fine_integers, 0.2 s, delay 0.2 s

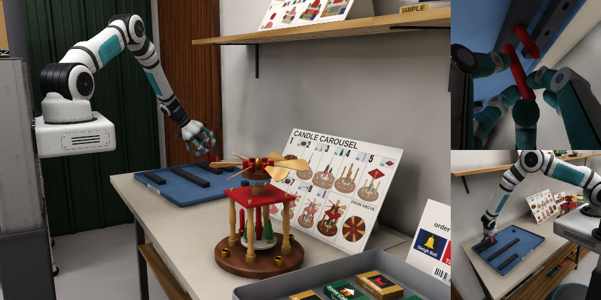R 632 386 115, 60 -15 -79, 72 -33 61, 43, tips 0 -39 147, 13 -3 146, 17 23 147, 13 -17 93, -13 -3 146. Base. Camera -14 -1262 506, 39 89 -22, 91 -41 -2
63170,38626,11489,21498,14362,5944,4292,0,-3882,14677,1306,-315,14584,1654,2290,14672,1255,-1722,9316,-1279,-318,14581,0,0,0

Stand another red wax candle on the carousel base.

60265,27175,12239,24566,10372,4959,4309,0,-3893,14702,697,-240,14294,1644,2305,14698,1191,-1742,9355,-677,-243,14293,1,13,0
